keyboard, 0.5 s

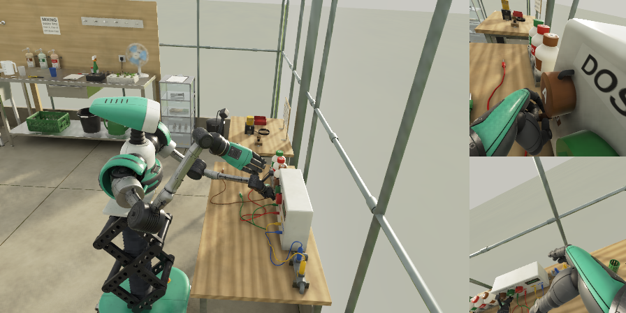R 74 527 1035, 30 57 77, 87 16 -46, 96, tips 15 -12 123, 21 106 124, 4 106 125, -13 107 122, -28 104 102. L 283 1043 1538, 66 73 -15, -2 -18 -98, 0, tips 13 -40 104, 18 -63 109, 7 -45 62, -10 -43 56, -23 -42 50. Base. Camera 1111, 2 45 89, 100 -5 0

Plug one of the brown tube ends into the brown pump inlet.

R> index -1 0 0 middle 0 -7 0 ring 0 -1 0 L> a6 w1
